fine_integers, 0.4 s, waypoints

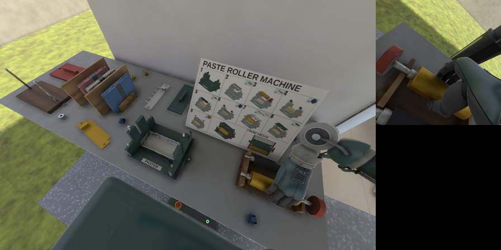R 304 -223 50, -1 0 -100, -100 -1 1, 43, tips 15 17 124, 21 76 125, 4 76 126, -13 76 122, -27 73 109. Base. Head 25 57. Camera 116 27 547, 50 24 -84, 43 -90 0
30430,-22289,5046,22289,-22061,-74,4344,1538,1731,12435,2050,7562,12531,413,7589,12551,-1285,7588,12185,-2740,7291,10930,0,0,0,4401,9886

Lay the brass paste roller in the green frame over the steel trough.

30004,-21384,11046,22274,-22098,-71,2867,1743,5098,11417,2002,5667,12115,435,6515,12288,-1274,7073,12106,-2735,7228,10929,-64,-3,-4,4401,9886
